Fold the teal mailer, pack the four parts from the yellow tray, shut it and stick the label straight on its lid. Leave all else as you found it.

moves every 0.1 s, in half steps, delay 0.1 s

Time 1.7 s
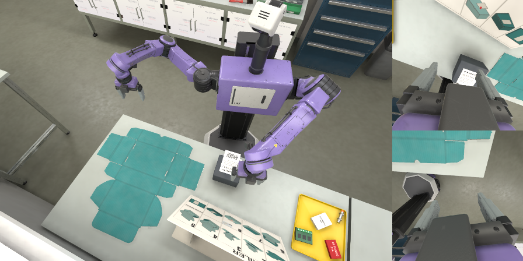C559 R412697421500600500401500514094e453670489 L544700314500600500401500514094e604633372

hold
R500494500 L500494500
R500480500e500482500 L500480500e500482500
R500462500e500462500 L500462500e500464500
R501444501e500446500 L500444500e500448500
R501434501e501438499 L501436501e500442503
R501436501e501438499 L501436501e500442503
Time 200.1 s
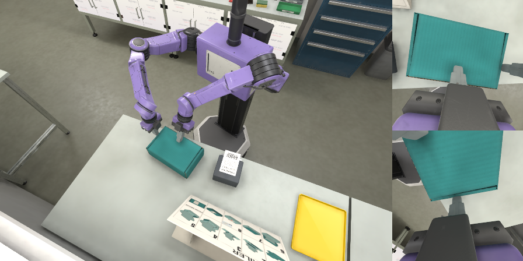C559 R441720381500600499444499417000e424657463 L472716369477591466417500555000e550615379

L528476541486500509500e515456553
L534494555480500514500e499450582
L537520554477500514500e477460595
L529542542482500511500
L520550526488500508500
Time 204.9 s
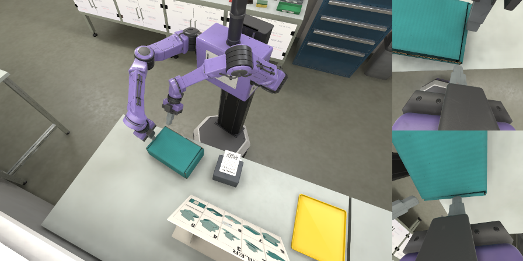C559 R438720375510599513444517419000e432659450 L456720396472586458417500556000e532620395

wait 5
L497502495
hold
hold
L495506488503500500500
L492510482504498498500
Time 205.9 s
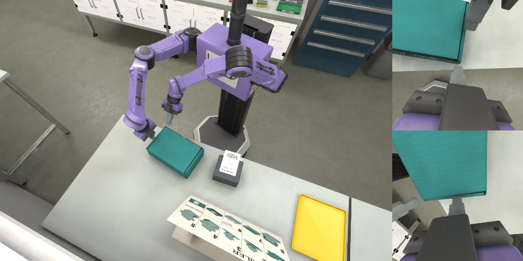C559 R438720374510599513444516418000e432659451 L456720396472586458417500556000e532620395

L489510477505498497500
L487508478505500497500
L488504481
L486502482503500497500
L489500485501500499500
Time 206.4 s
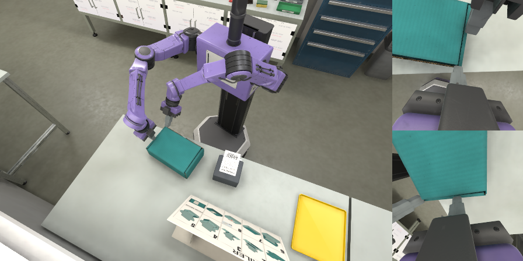C559 R438720374510599513444516418000e432659451 L455721393473588461417500555000e532622392

L488500484
L489502485
hold
hold
hold
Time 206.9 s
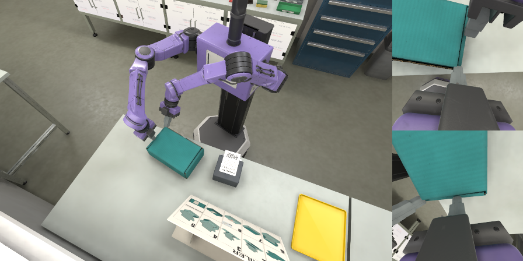C559 R438720374510599512444516419000e432659451 L454720392474588461417500555000e532622391

L494502489497500500500
L494498489496500502500
L492494488492500506500
L492492488488500508500e500490518
R499526501504498501500 L492488488482500511500e500490518
L492484488477500514500e500492516
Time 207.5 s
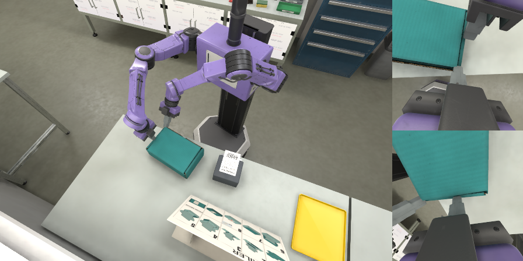C559 R438720374510599512444516419000e432659451 L453719391471586457417500555000e532621393

L492482488475500516500e499494513
L492482488475500516500e499496510
L494488489481500512500e499498507
hold
hold
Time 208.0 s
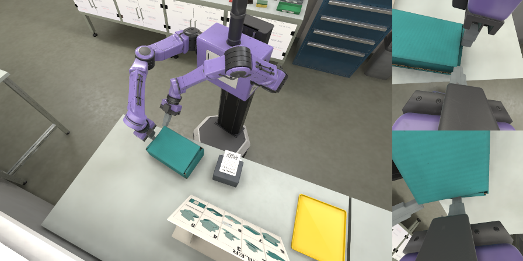C559 R438720374510599513445516418000e432659450 L452715390463575445417500556000e532620395

hold
hold
hold
L495492490495500503500e503498500
L494484489492500506500e503498500
L492472485486500509500e504498496
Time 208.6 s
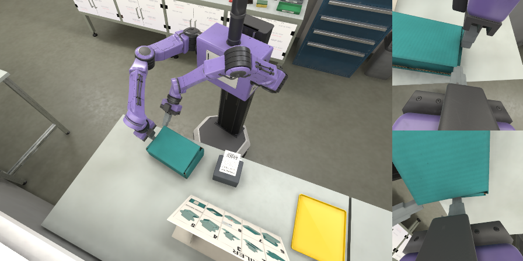C559 R438720374510599513445516418000e432659451 L452714389462573443417500556000e532620395

L489466482485500511500e506494500
L486462480484500509500e506490505
R497522500504500501500 L486460477484500509500e506488511
R494508498507500498500 L484460475484500509500e506494500
R486492495510498498500 L483462474485500511500e506500487
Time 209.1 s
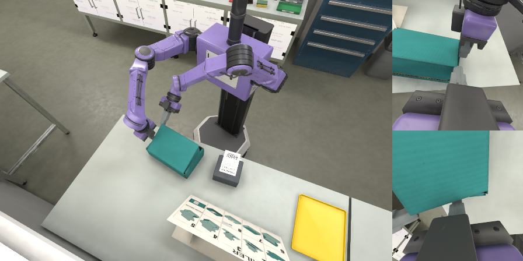C559 R438720375511598514445517418000e433659450 L450706386457563436417500556000e533618396

R460482494511498496500 L483464471e507502480
R435476498511498496500 L483466471e509500481
R417476509507500495500 L484466475500500500500e510498480
R413482519 L485468481505500497500e511500478
R426490520 L488474484508500494500e511502475
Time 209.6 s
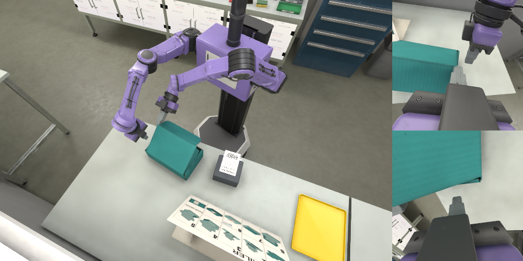C559 R427716374513597520446524419000e436659446 L447700381455560433417500555000e535618392

R446496516 L489480485508500494500
R469500508501500501500 L494488489507500495500
R486500504
hold
hold
